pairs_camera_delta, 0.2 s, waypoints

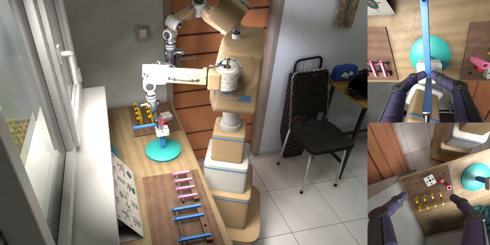R -77 -317 1927, 0 83 56, -9 56 -82, 90, tips 0 -53 146, 0 53 147. L -150 0 1715, 11 83 55, -24 -52 82, 5, tips 0 10 144, 0 -12 146. Base. Camera 1177, -1 -82 -57

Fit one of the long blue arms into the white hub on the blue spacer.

R: position x=+0 y=+0 z=+0 grip=+1 thumb thumb_x=+0 thumb_y=+0 thumb_z=+0 index index_x=+0 index_y=+0 index_z=+0 | L: position x=+1 y=+1 z=+0 rotation rx=+0.0 ry=+0.1 rz=+0.0 grip=-5 thumb thumb_x=+0 thumb_y=-29 thumb_z=-18 index index_x=+0 index_y=+43 index_z=-31 | base forward=+0 left=+0 turn_left=+0.0
